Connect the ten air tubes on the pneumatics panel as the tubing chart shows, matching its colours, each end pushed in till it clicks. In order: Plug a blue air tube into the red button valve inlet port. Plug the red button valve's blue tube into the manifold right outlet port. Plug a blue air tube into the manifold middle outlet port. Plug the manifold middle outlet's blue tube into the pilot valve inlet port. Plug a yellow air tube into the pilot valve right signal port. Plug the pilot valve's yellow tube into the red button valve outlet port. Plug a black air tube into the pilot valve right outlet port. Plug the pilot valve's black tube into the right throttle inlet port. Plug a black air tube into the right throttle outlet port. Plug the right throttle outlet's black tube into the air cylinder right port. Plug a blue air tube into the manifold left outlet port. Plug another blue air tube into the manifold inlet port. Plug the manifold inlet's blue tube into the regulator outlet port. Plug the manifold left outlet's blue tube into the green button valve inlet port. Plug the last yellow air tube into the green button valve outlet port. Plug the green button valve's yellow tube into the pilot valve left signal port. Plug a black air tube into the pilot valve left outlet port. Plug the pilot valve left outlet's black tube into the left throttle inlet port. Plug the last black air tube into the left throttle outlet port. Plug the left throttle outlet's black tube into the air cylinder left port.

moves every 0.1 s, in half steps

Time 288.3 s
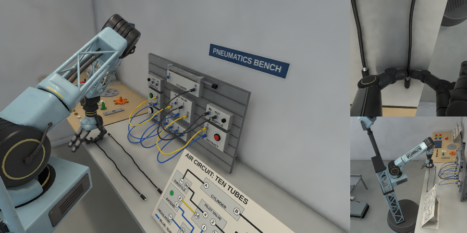C529 R396689506497600498427496431003t500485658i530625657m500511660r470621660e455534456

Rt500504500m500495500
Rt500505499m500494499
Rt500505499m500493499
Rt500507496i500497503m500489493r500502498
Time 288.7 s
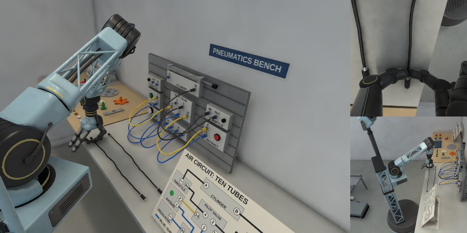C529 R396688506497600498427496431000t500487659i530625657m500509662r470621660e455534456

Rt500513491i500493506m500479485r500499501
Rt500518487i500493506m500472478r500495504
R500498500i500492506m500473480r500493505
R500490500i500492506r500492506
